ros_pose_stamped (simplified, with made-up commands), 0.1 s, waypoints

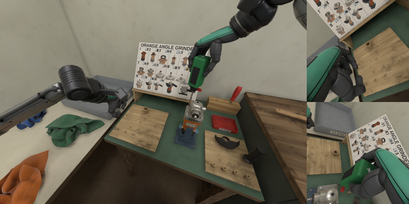R 505 -161 368, 0 5 -100, 79 61 3, 36, tips 15 22 124, 21 73 125, 4 73 125, -12 66 121, -27 69 109. L 461 136 204, 1 0 -100, -96 27 -1, 7, tips 18 -31 106, 18 -63 108, 6 -44 74, -10 -40 66, -21 -39 59. Base. Head 0 31. Camera 153 0 516, 77 0 -64, 0 -100 0
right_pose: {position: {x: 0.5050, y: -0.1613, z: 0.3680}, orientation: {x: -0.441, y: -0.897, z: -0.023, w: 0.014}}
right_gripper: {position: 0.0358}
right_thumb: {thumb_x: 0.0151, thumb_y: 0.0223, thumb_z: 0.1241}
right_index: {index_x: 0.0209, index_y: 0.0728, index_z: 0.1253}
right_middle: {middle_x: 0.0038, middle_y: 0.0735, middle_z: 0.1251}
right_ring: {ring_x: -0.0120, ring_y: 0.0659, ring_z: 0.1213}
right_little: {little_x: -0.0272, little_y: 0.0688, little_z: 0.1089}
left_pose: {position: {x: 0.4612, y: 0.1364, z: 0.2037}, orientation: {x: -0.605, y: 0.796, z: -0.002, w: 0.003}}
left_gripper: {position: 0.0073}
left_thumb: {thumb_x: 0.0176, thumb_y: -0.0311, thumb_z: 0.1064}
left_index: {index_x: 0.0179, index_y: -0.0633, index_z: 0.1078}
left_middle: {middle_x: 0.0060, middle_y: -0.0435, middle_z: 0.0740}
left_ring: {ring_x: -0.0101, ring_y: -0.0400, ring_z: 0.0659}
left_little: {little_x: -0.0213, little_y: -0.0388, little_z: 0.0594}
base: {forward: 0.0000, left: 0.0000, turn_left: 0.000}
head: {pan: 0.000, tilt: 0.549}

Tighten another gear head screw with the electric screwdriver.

right_pose: {position: {x: 0.5062, y: -0.1615, z: 0.3634}, orientation: {x: -0.441, y: -0.897, z: -0.022, w: 0.015}}
right_gripper: {position: 0.0216}
right_thumb: {thumb_x: 0.0188, thumb_y: 0.0565, thumb_z: 0.1120}
right_index: {index_x: 0.0202, index_y: 0.0509, index_z: 0.1189}
right_middle: {middle_x: 0.0044, middle_y: 0.0600, middle_z: 0.1213}
right_ring: {ring_x: -0.0112, ring_y: 0.0662, ring_z: 0.1215}
right_little: {little_x: -0.0271, little_y: 0.0687, little_z: 0.1089}
left_pose: {position: {x: 0.4625, y: 0.1354, z: 0.2033}, orientation: {x: -0.604, y: 0.797, z: -0.003, w: -0.003}}
left_gripper: {position: 0.0078}
left_thumb: {thumb_x: 0.0177, thumb_y: -0.0302, thumb_z: 0.1072}
left_index: {index_x: 0.0179, index_y: -0.0627, index_z: 0.1077}
left_middle: {middle_x: 0.0060, middle_y: -0.0437, middle_z: 0.0742}
left_ring: {ring_x: -0.0102, ring_y: -0.0400, ring_z: 0.0661}
left_little: {little_x: -0.0209, little_y: -0.0391, little_z: 0.0586}
base: {forward: 0.0001, left: -0.0001, turn_left: 0.001}
head: {pan: 0.014, tilt: 0.553}
